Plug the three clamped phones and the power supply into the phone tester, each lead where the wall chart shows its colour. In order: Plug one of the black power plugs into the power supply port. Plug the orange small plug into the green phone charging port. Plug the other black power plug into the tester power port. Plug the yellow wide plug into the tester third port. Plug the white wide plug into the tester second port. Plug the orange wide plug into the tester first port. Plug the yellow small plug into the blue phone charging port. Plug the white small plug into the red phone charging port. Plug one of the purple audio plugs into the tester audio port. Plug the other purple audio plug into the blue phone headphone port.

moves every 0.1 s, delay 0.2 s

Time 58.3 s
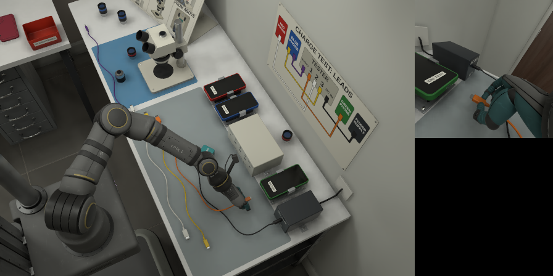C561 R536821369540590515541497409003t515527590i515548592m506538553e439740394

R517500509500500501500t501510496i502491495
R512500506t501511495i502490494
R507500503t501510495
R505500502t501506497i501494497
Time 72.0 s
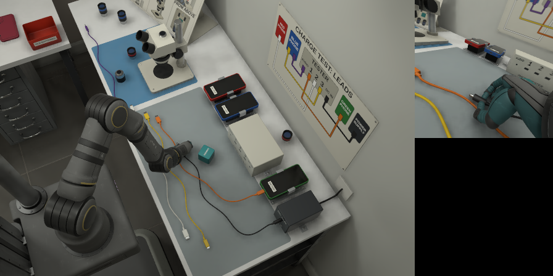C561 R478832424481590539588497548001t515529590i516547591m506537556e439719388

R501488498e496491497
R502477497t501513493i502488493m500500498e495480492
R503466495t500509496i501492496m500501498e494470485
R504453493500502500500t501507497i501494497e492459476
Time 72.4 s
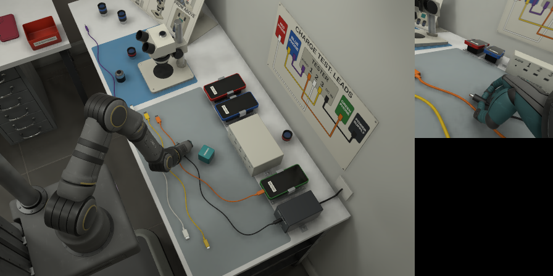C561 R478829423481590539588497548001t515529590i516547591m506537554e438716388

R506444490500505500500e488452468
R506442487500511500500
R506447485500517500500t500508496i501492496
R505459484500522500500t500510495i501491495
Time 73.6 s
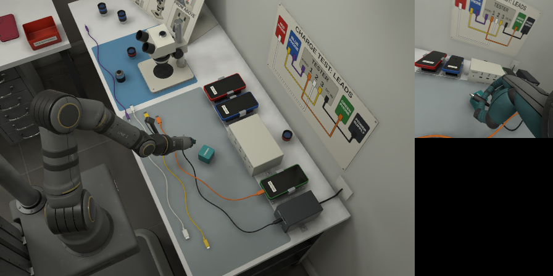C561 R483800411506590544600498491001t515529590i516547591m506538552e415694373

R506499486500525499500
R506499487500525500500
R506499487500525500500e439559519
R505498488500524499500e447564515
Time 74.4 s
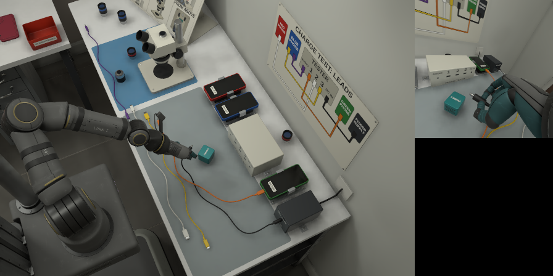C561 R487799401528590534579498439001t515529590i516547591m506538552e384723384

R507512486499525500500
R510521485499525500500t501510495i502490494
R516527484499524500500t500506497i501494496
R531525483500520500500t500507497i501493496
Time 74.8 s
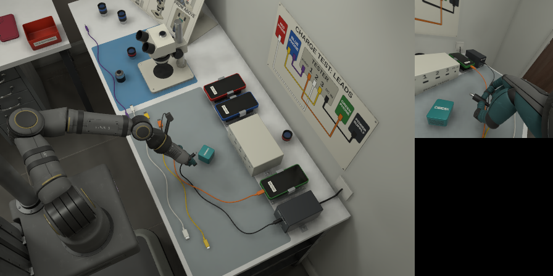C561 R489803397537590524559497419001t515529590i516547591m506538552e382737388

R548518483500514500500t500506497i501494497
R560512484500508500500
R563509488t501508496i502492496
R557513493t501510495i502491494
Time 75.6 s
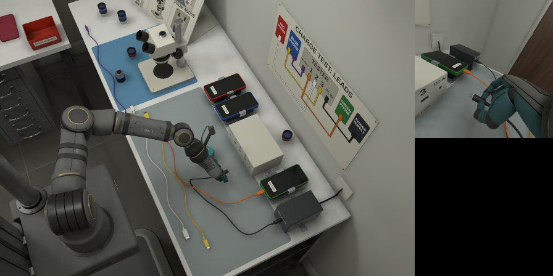C561 R518816390541590515541496409001t515529590i516547591m506538552e413749398

R511514504t502515492
R506508502t502513493i502488492
R503504501t501509496i501492495
Rt501506497i501494497
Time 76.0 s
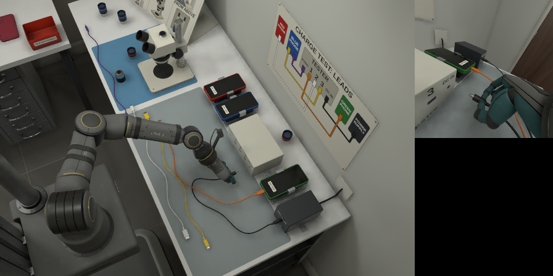C561 R523821391541590515542496409001t515529590i516547591m506538552e417754397

hold
hold
hold
hold
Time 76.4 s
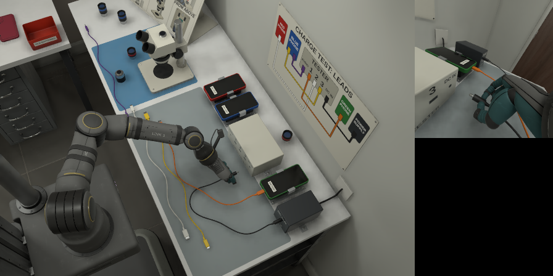C561 R523822391541590516542497409001t515529590i516547592m506538552e418754397

hold
R504500501500500501500
R508500503
R514501507500499502500
R518501509500499502500
R519501509500499502500
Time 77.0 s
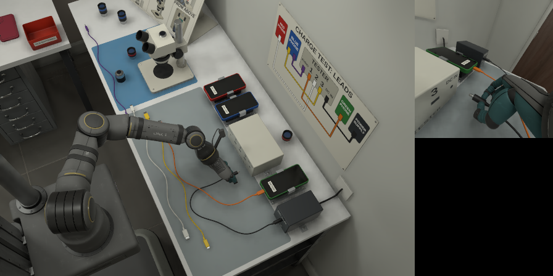C561 R525822392540590516542497409001t515529590i516547592m506538552e420754397

R517500508
R513500506
R509500504
R506500502
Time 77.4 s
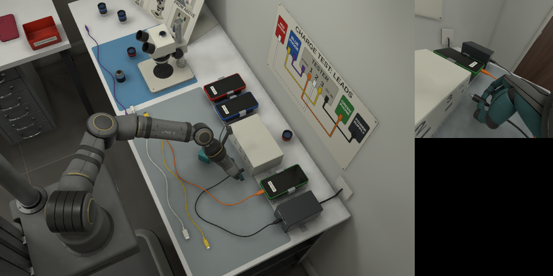C561 R531822395539591516543497410001t515529590i516547592m506538552e426755396

R504500502
hold
R503499500
R503499500
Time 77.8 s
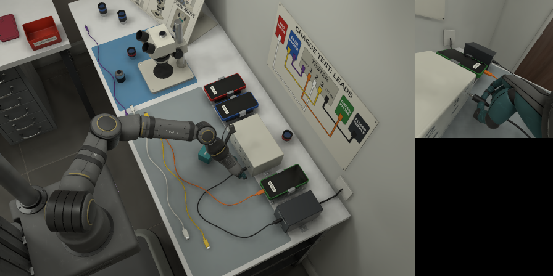C561 R532822396539591516543497410001t515529590i516547592m506538552e428756396

R503500500
R503500501
R503499501
R503499501t501508497i501493496
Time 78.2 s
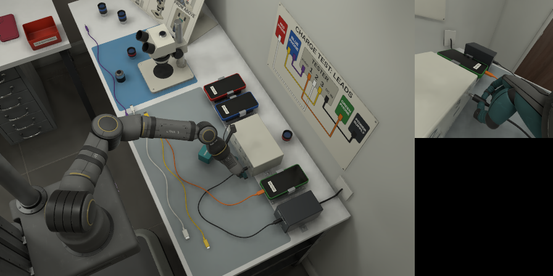C561 R533822396539591516543498410001t515529590i516547592m506538552e429756396

Rt501507497
hold
R502500500t501509496i502491495
Rt501511495i502490494
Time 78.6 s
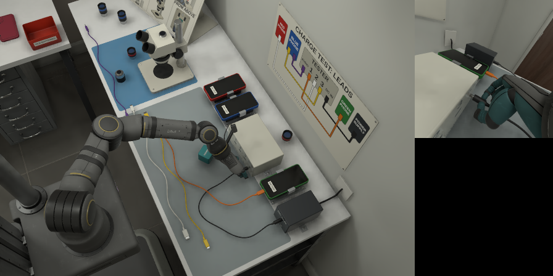C561 R533822396539591516543498410001t515529590i515547592m506538552e429756396

Rt502512494i502489493
R501500501500500500500t502513493i501487491
Rt503515492i502486490
hold
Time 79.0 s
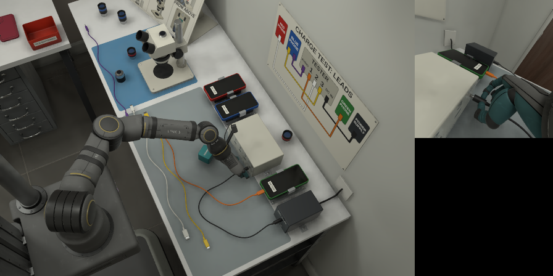C561 R534822396539591516543498410001t514529590i516547592m506538552e429756396

hold
hold
hold
hold
Rt504521486i505480484m500500501
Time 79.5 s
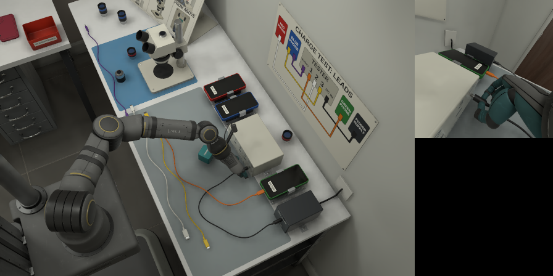C561 R534822397539591516543497410000t514530590i515547592m506538552e429756396

Rt505526479i506476477
R502500499t506527479i507476477
R503500500500501500500t506528478i507475476
hold
R504499499
R504498499500501500500
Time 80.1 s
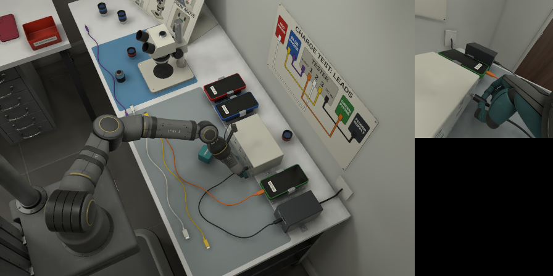C561 R534822397539591515542497409000t514530590i515547592m506538553e430756396

R504498500
R505499501
R505500501500501500500
hold
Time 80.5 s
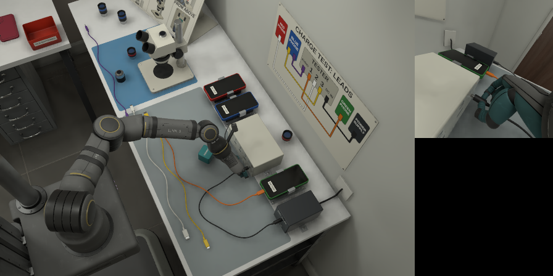C561 R534822397539591515542497409000t514530591i515548592m506538553e430756396

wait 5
R505499500
R505499500500501500500
R506499501
R507500501500502500500
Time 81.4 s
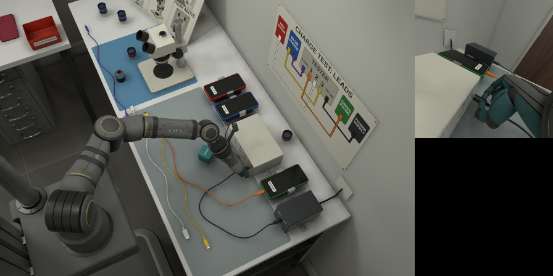C561 R534822397539591515541497409000t514530591i515548592m506538553e431757395

hold
R508499500
R508498501
R508498501
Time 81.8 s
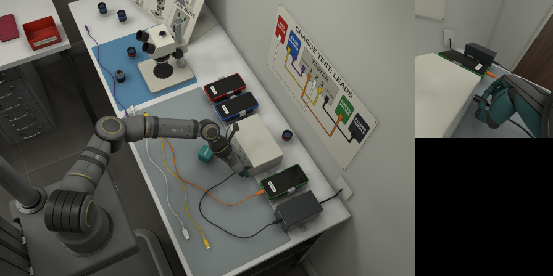C561 R535822397539591514540497408000t514530590i515548592m506538553e432757395

R507498500
R507499500
R506499501
R506499502
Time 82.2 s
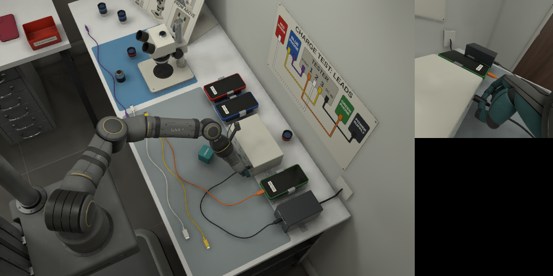C561 R535822398539591514539497408000t514530590i515548592m506538553e433757395

hold
R506499501
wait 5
R504499500t503516490i504484489
R503500500t501500500i500499500
R502500500t500499500i500501500
Rt501498500i500502500
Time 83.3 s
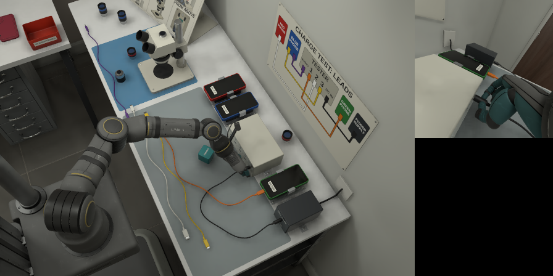C561 R536822398539591514539497408000t513530590i515548592m506538553e433757395

Rt501498500i500502500
R501499499t501497500i500503500
R499495498t500495500i499505499m500499503
R497488497t501497500m500500505
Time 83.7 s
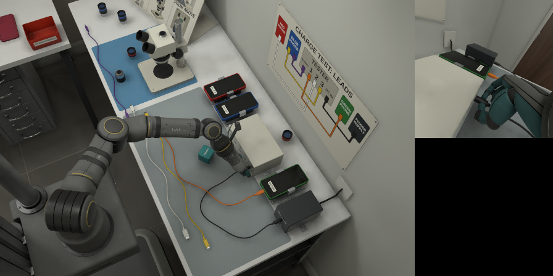C561 R536822398539591514539497408004t513528590i515550593m506538553e433757395

R491478495t501499500i500502499m500500505
R485470492t501501500m500500505e479482507
R474461491500498500500e466475508
R464458491500495501500m500499503e454469506
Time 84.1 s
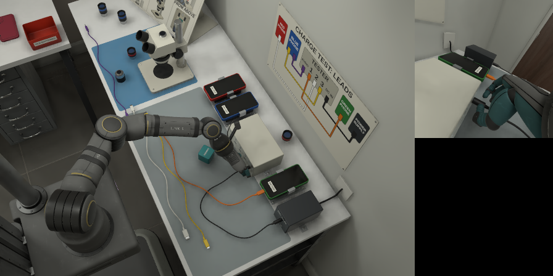C561 R534818397539591514539497408009t514525590i515554591m506538558e429753396

R455463501500489502500
R452471512499483502500
R453480522498478503500
R455485527497476503500
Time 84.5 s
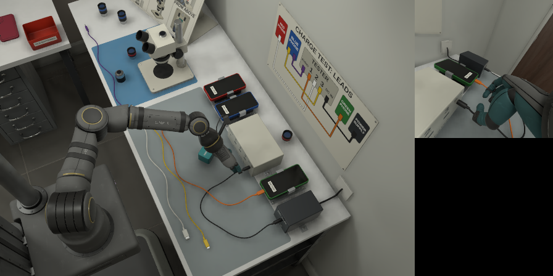C561 R523805396537591517546498411007t515525590i515554591m506537562e413743398

R456488529497476503500
R457489530498475502500
R458491530498475502500
R458492530498475502500
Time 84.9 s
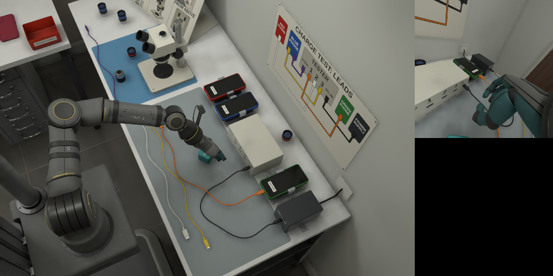C561 R507800406529593524568497427007t515525590i515554591m506537562e399733394

R458495531497475502500
R457497531497475502500
R458500531497475501500e480481483
R458502531498475501500e483482484
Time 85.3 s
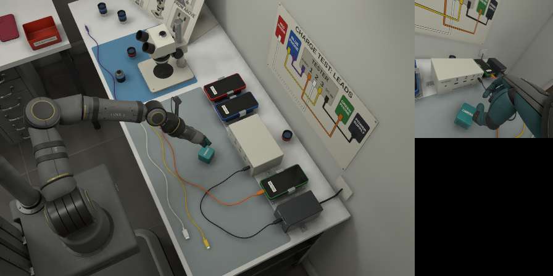C561 R493797416520594528586497449007t515525590i515554591m506537562e391725389

R458505531498475501500
R458507532498475501500
R457510531497475501500
R457512531497475501500
